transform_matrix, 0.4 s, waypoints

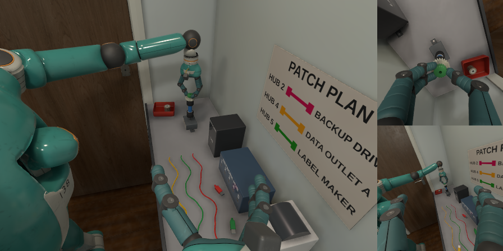R 404 -260 1165, 32 94 -7, 91 -33 -25, 126, tips 0 -75 146, 12 74 147, -12 74 147. L 620 355 939, 0 2 -100, -76 65 1, 16, tips 0 19 145, 12 -14 146, -12 -13 147. Base. Camera 309 -419 1411, 29 73 -62, 93 -36 0
right matrix: 0.257 0.911 0.322 0.404 -0.014 -0.329 0.944 -0.260 0.966 -0.247 -0.072 1.165; gripper: 0.126; thumb: 0.000 -0.075 0.146; index: 0.012 0.074 0.147; middle: -0.012 0.074 0.147
left matrix: -0.647 -0.762 -0.001 0.620 -0.762 0.647 0.022 0.355 -0.016 0.015 -1.000 0.939; gripper: 0.016; thumb: 0.000 0.019 0.145; index: 0.012 -0.014 0.146; middle: -0.012 -0.013 0.147
base: 0.000 0.000 0.000

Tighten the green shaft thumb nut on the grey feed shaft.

right matrix: 0.256 0.911 0.322 0.404 -0.014 -0.329 0.944 -0.260 0.966 -0.246 -0.072 1.166
left matrix: -1.000 0.027 -0.008 0.620 0.027 0.999 0.020 0.355 0.008 0.019 -1.000 0.939; gripper: 0.001; thumb: 0.000 -0.001 0.136; index: 0.012 0.002 0.140; middle: -0.012 0.003 0.140
